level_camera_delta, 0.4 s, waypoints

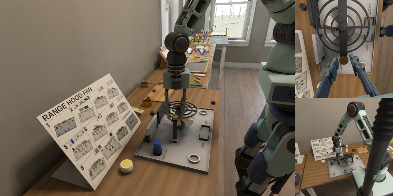R 93 386 640, 0 100 0, 99 0 -12, 37. Base. Camera 535, -2 44 90, 100 5 0

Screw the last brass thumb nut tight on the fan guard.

R501500499500401500500 B500500500
